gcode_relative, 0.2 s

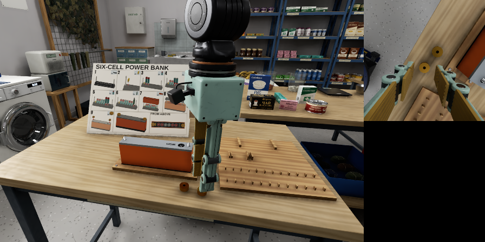R 569 -494 62, 2 1 -100, 40 -92 -1, 45. Base. Camera 552 -119 363, 17 -90 -40, -98 -19 1

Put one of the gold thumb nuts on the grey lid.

G91 G1 X0.0 Y-0.3 Z-5.5 A-0.1 B0.2 C0.3 S44.6
